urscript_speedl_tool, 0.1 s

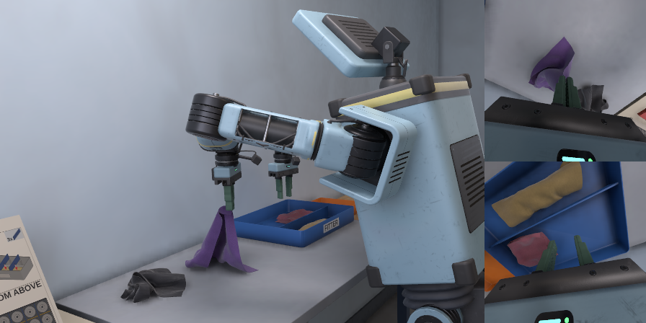R 137 393 1873, 1 100 0, -75 0 -66, 35. L -51 335 1471, 1 100 1, -29 1 -96, 2. Base. Camera 534, -1 14 99, 100 5 0

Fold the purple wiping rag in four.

speedl(in_tool([0.000, 0.000, 0.000, 0.00, 0.00, 0.00]), a=5) # right
rq_move(174) # right
speedl(in_tool([0.014, -0.022, 0.000, 0.00, 0.00, 0.00]), a=5) # left
rq_move(255) # left
set_base([-0.003, 0.029, 0.01])
